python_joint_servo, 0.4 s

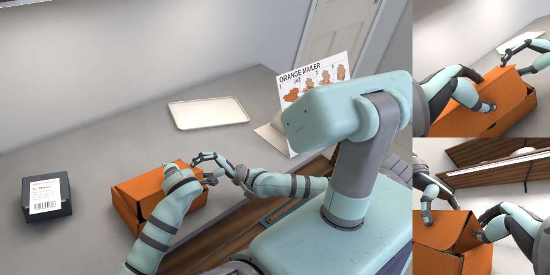R joints 21 42 -41 108 58 18 6, 480 -67 912, 42 85 -32, 63 -2 77, 16, tips 12 28 104, 17 56 106, 3 58 106. L joints 37 21 -36 125 43 -104 90, 461 15 923, 17 -33 -93, -97 9 -21, 54, tips 13 -6 105, 18 -70 105, 5 -76 104. Torso joints 230. Base. Camera -92 443 1669, 57 -53 -63, -61 -78 10
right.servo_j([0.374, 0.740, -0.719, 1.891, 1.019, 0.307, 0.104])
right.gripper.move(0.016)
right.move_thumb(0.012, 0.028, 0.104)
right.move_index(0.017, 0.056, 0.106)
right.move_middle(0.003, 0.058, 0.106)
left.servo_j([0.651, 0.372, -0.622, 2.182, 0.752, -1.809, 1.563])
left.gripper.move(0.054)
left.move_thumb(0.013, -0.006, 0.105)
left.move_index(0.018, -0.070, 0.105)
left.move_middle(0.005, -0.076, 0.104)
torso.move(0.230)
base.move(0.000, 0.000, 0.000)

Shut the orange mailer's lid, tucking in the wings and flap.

right.servo_j([0.387, 0.747, -0.747, 1.876, 0.987, 0.341, 0.109])
right.gripper.move(0.000)
right.move_thumb(0.013, 0.033, 0.103)
right.move_index(0.017, 0.046, 0.104)
right.move_middle(0.004, 0.049, 0.104)
left.servo_j([0.657, 0.361, -0.617, 2.147, 0.796, -1.831, 1.566])
left.gripper.move(0.039)
left.move_thumb(0.013, -0.008, 0.105)
left.move_index(0.017, -0.068, 0.105)
left.move_middle(0.004, -0.068, 0.105)
torso.move(0.228)
